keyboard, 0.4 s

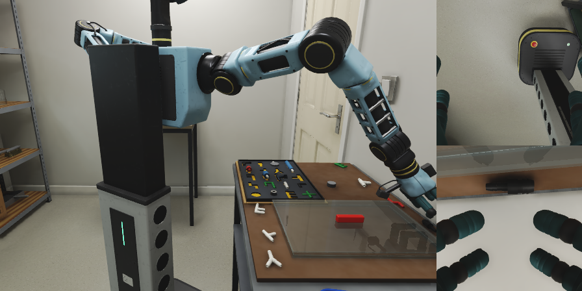R 566 362 639, 63 78 -7, 11 0 99, 35, tips 19 -26 112, 19 25 111, -19 25 111, -19 -25 111. L -273 176 1340, 0 100 0, 86 0 -51, 112, tips 19 66 131, 19 -66 131, -19 -66 131, -19 66 131. Base. Camera 430, 0 29 96, 100 -1 0

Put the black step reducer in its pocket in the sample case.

R> d17 f19 s2 z21 thumb 0 -3 2 index 0 2 1 middle 0 3 1 ring 0 -2 1
